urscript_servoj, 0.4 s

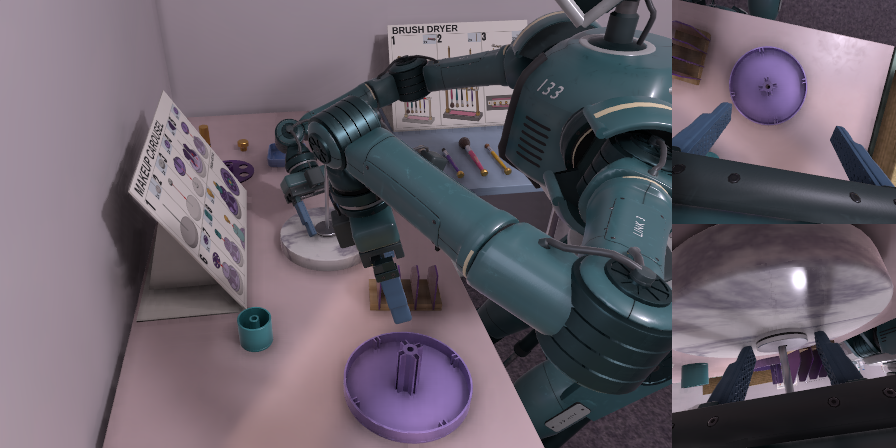R joints 71 27 -90 61 -51 83 -104, 467 -83 794, -48 59 -65, -78 -63 0, 66. L joints 107 73 -93 116 -65 109 -120, 322 319 996, -28 -6 -96, -21 98 0, 110. Torso joints 332. Base. Camera 316 856 1441, 12 -82 -56, -99 -14 0
servoj([1.2404, 0.4775, -1.5721, 1.0586, -0.8840, 1.4475, -1.8222]) # right
rq_move(102) # right
servoj([1.8715, 1.2758, -1.6173, 2.0221, -1.1298, 1.9090, -2.0982]) # left
rq_move(0) # left
set_torso([0.332])
set_base([0.000, 0.000, 0.0000])

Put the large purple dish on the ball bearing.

servoj([1.3221, 0.5179, -1.5451, 0.9711, -0.8735, 1.5888, -1.8523]) # right
servoj([1.5905, 1.2601, -1.7402, 1.8547, -0.9478, 1.7481, -2.0031]) # left
